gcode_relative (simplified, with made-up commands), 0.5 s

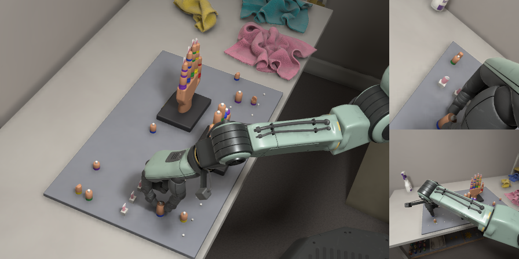R 614 204 49, 0 0 -100, 97 -26 0, 2, tips 19 41 149, 21 72 150, 8 53 85, -13 48 75. Base. Camera 523 1120 1154, 3 -73 -69, -98 -14 10

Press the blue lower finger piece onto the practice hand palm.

G91 G1 X-8.3 Y-20.6 Z40.4 A0.0 B0.0 C0.0 S0.0
M100 (middle) 0.1 0.1 -5.9
M100 (ring) 0.0 1.3 -4.0
